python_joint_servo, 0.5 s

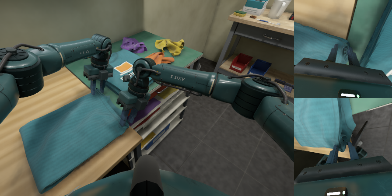R joints 72 9 -84 75 -82 80 18, 421 74 834, -33 33 -89, 62 -64 -46, 32. L joints 86 11 -109 36 -83 94 68, 583 222 833, -24 24 -94, 65 -68 -34, 31. Torso joints 347. Base. Head 0 46. Camera 110 0 1276, 70 0 -72, 0 -100 0
right.servo_j([1.263, 0.157, -1.459, 1.307, -1.423, 1.394, 0.317])
right.gripper.move(0.032)
left.servo_j([1.509, 0.195, -1.896, 0.628, -1.457, 1.647, 1.185])
left.gripper.move(0.031)
torso.move(0.347)
base.move(0.000, 0.000, 0.000)
head.move(-0.001, 0.801)

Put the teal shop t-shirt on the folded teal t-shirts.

right.servo_j([1.384, 0.170, -1.508, 1.363, -1.510, 1.463, 0.399])
right.gripper.move(0.037)
left.servo_j([1.575, 0.360, -1.813, 0.909, -1.440, 1.465, 1.307])
left.gripper.move(0.034)
head.move(0.000, 0.804)
